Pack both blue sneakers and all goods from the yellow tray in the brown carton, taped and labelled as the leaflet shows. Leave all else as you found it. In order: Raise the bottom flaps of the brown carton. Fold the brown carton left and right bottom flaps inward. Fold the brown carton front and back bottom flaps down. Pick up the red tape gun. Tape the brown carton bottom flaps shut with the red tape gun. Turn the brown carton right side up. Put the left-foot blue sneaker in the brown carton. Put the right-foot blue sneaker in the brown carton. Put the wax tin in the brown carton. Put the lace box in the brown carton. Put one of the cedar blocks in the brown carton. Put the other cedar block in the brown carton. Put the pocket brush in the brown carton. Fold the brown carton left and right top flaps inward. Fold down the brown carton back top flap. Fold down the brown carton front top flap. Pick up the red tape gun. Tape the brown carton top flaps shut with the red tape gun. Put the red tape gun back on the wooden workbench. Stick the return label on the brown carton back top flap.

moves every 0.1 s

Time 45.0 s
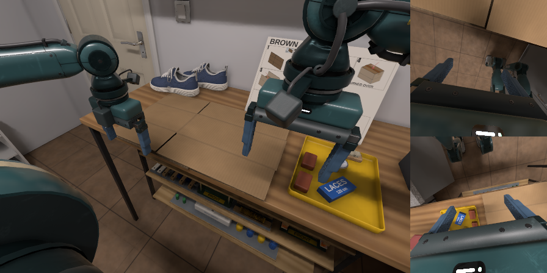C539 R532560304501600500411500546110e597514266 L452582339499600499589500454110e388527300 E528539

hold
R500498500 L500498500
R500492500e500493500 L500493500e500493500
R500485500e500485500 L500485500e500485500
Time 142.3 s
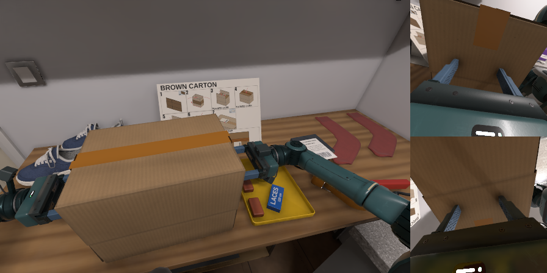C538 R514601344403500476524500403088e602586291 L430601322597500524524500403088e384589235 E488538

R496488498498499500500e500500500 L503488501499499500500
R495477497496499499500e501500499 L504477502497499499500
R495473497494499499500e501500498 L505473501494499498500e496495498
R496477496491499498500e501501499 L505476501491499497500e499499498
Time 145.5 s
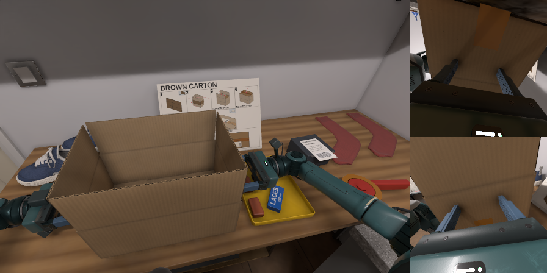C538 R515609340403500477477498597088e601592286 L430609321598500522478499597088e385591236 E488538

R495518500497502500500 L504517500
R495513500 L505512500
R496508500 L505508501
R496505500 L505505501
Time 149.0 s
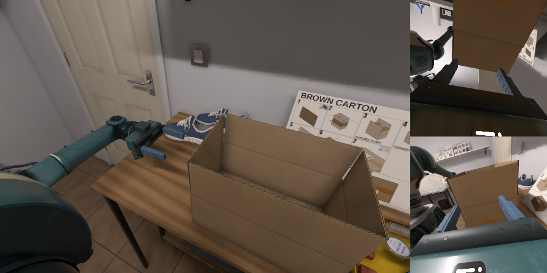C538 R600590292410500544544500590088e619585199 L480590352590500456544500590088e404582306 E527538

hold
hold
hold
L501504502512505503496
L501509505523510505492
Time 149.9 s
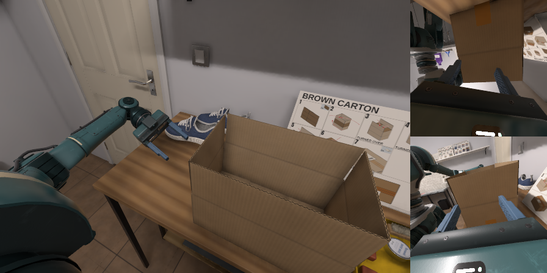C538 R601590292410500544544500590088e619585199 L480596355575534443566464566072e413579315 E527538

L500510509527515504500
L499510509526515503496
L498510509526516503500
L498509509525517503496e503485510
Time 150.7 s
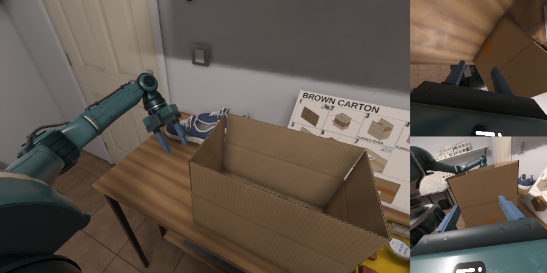C538 R601590292410500544544500590088e619585199 L478603363540580455586450488056e418570323 E527538

L492503510520522505500e502489505
L490501510519523506496e500487505
L489500510517525506500e500486505
L487499511516526506495e500490503
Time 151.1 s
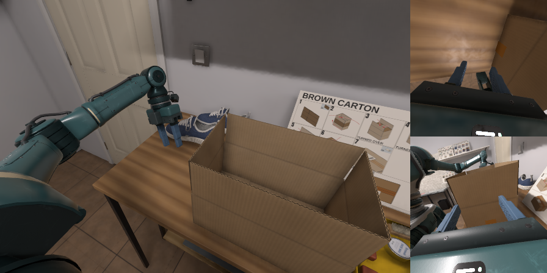C538 R601590292410500544544500590088e619585199 L473603368519593468577466446048e419564326 E527538

L486499511516526505500e498493501
L486498511515526505496e496493500
L486497512514526504500
L486497513514527503495
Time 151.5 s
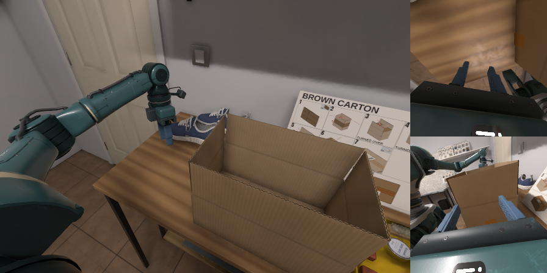C538 R601590292410500544544500590088e619585199 L467603373503599485551485415039e417562326 E527538

L486497514515527502500
L487497513514525502500
L491499508509516501500
L497500503
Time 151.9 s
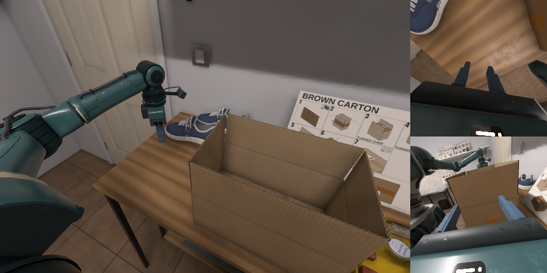C538 R601590292410500544544500590088e619585199 L463602377499600501523501403038e412560323 E527538

hold
hold
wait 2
B500501498
B502505493
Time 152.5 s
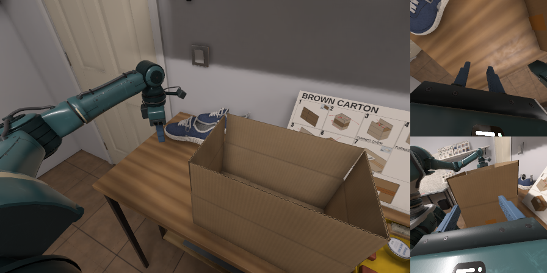C538 R601590292410500544544500590088e619585199 L463602377499600501524501403038e412560323 E527538

B504511486
B506517479
B508523472
B511527465
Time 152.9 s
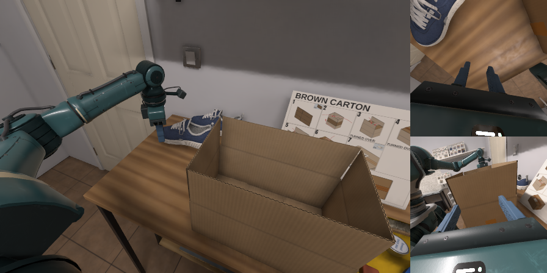C538 R601590292410500544544500590088e620585199 L463601377499600501524501403038e412560321 E527538

B512530460
B513533457
B514535455
B514536454
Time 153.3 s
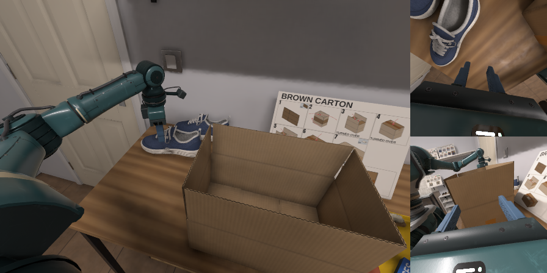C538 R601590292410500544544500590088e621585199 L463602377499600501524501403038e412560320 E527538

B514535454
B513534456
B513532458
B511529462
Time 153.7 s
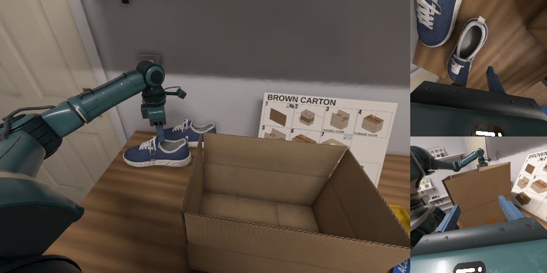C538 R601590292410500545545500590088e621585199 L463602377499600500524501403038e412560321 E527538

B510525467
B508520474
B506515480
B503510488
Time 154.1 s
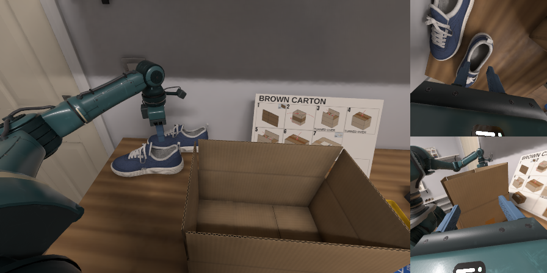C538 R601590292410500544544500590088e620585199 L463602377499600500524501403038e412560322 E527538

B501504495
hold
hold
hold
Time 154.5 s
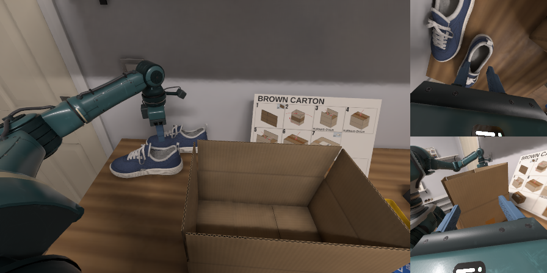C538 R601590292410500544544500590088e619585199 L463601377499600501524501403038e412560323 E527538

hold
R500501494509494491497 L499500501501501500500
R501503489518488483500 L500500501501502500500
R501504487521485480500 L500500501501502500500
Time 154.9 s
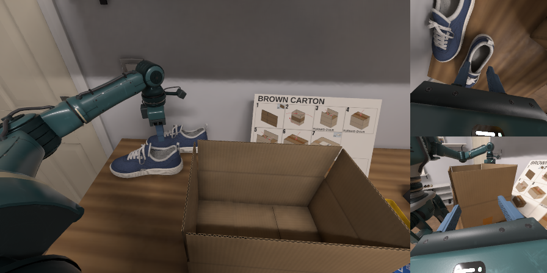C538 R601591289407507535533478592085e620585201 L463602378499600502522502403038e412560323 E527538

R501504487521485480496 L499500501501502500500
R502504487522485480500 L498499501501502500500
R502504488523485481500 L499499501502502500500
R502504489523485481500 L500499502502502500500
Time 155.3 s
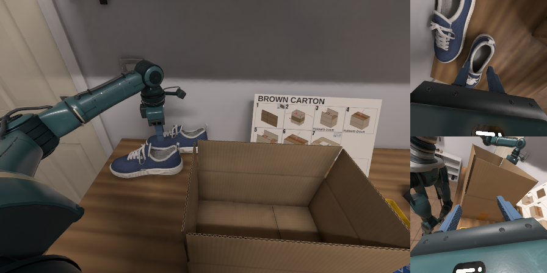C538 R602593284405525519502443582081e621583205 L462601378499600504519504402038e411559323 E527538

R503505488523485481495 L499500502501502500500
R504505488523484481500e507488497 L499500502501502500500
R504504489522484482500e509484494 L499500501501502500497
R504504489521484482500e509482492 L499499501502502500500
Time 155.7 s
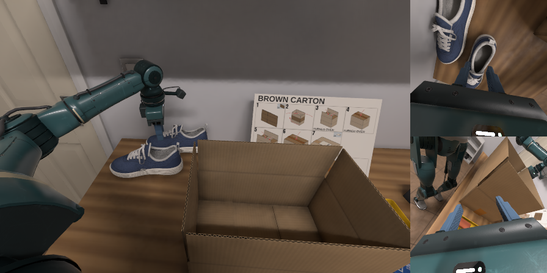C538 R604594279411545510467423555076e623579204 L462601379499600505516505401035e411559323 E527538

R505504489521483481495e508482491 L499499501502502500500
R505504489520481481500e506485492 L499499501501502500500
R506503489519480482497e505487492 L499500502501502500500
R506503489519479483500e504488492 L499500502501502500500
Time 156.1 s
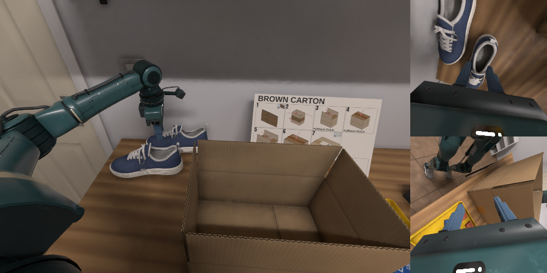C538 R606596274425566504436425518068e626572201 L461601379499600508513508401035e410559322 E527538

R507503490518478483497e505483491 L499500501501503501500
R507502490517477484500e505483492 L499500501502503501500
R508502490516476485500 L499500501502502500500
R508502490516475485500 L499499501501502500500
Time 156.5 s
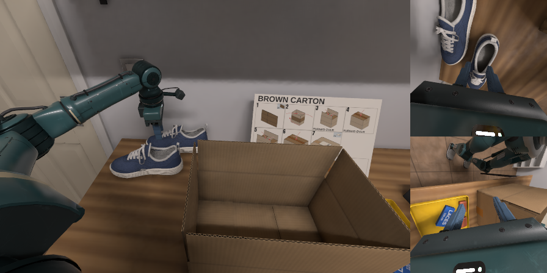C538 R609597270441581499422443475065e628566197 L461601380499600510510510401035e409559322 E527538

R508501490516474485495 L500499502501502500500
R509501491515474486500 L500499502501502500500
R509501491515475486500 L499500501501502500500
R509501492515475485500 L499499501502502500500
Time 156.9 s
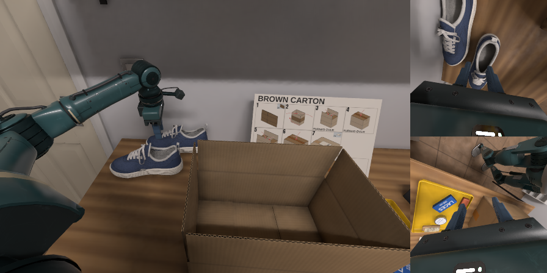C538 R613598266460592501430470436060e628562192 L461601380499599511506511401035e409559321 E527538

R509500492514475484496 L499499501502502500500
R509500492513475483500 L499499502501502500500
R509499494512476484500 L499500502501502500500
R505499496508485490500
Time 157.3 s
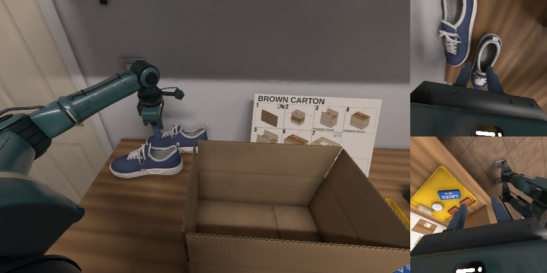C538 R617597263481598508454498411056e628554184 L460600381500599513504513401035e409558321 E527538

R502499499 L499500500
hold
R500500501500500500500
hold
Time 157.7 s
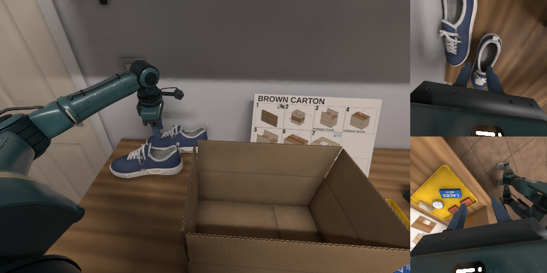C538 R617597263482598510455500411056e628551182 L460600381500599513503514401035e408558321 E527538

L500503500
L500518501500499500500
L499533502500498500500
R500500500 L499539502
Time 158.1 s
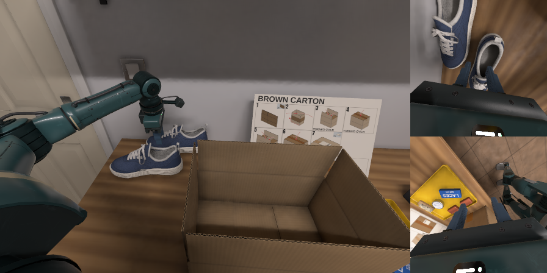C538 R617597263482598510455500411056e628551183 L460610382499599513505513401035e408561320 E527538

L499536502500499500500
L499531502
L499527503501499500500
L500525504
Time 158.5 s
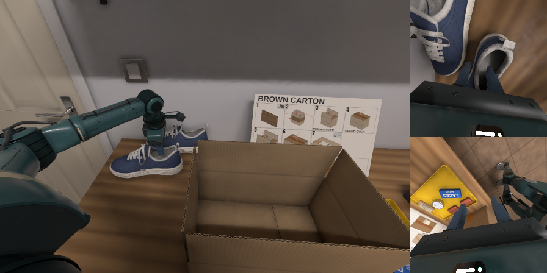C538 R617597263482598510455500411056e628551182 L460623383499599514506514401035e409565320 E527538

L500522503
L500513502
L500504501
hold
L500500499500500500465
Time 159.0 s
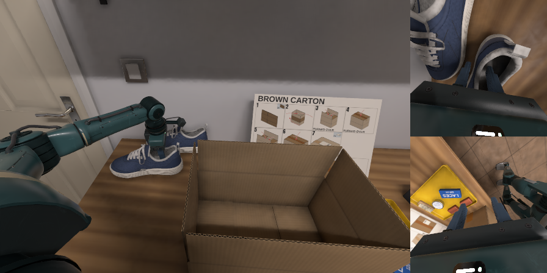C538 R617597263482598509455500411056e628551182 L460627383499599514506514401035e410567320 E527538

hold
hold
hold
hold
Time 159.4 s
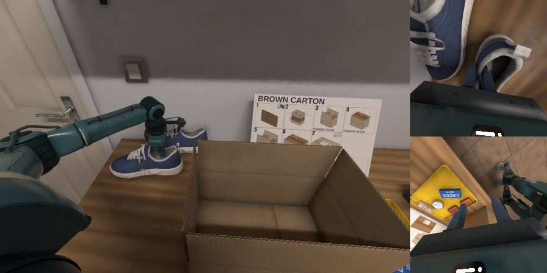C538 R617597263482598509455500411056e628551182 L460627383499599514506514401008e410567319 E527538

hold
L500501499499500500500
hold
hold
hold
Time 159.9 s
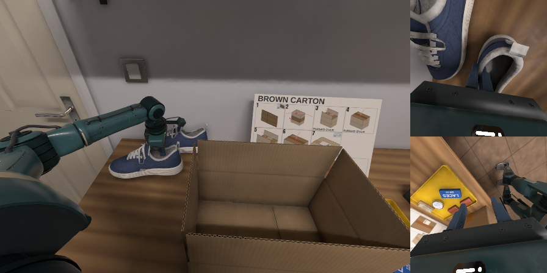C538 R617597263482598509455500411056e628551182 L460627383499599515506515401005e410567319 E527538

L500486499
L500470498
L503455497
L506450493
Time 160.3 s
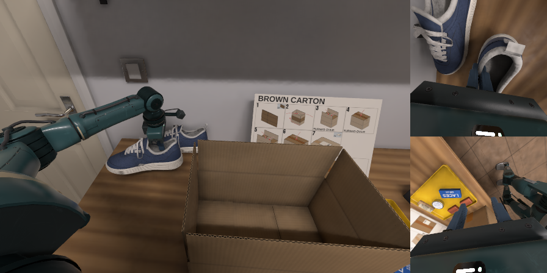C538 R617597263482598509455500411056e628551182 L460617382499599514506514401005e409564320 E527538

L510447490
L513445487e502483506
L514444484
L514444483
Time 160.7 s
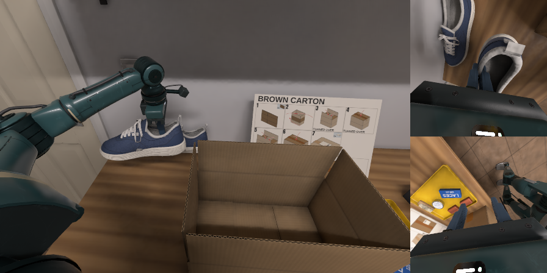C538 R617597263482598509455500411056e628551182 L465594377499599514507514401005e410558322 E527538

L517445480e509479510
L521447477e507470509
L525452473e509466509
Re500500500 L529456469e511464508
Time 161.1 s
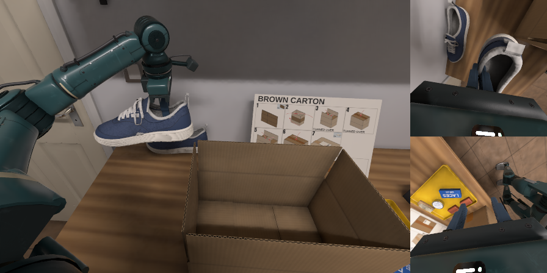C538 R617598263482598509455500411056e628551182 L474573368499599514507514401005e413547326 E527538

L531461466499501500500e514462507
L534464465e515460505
L540472465500502500500e521459505
L546482465500503500500e526459504
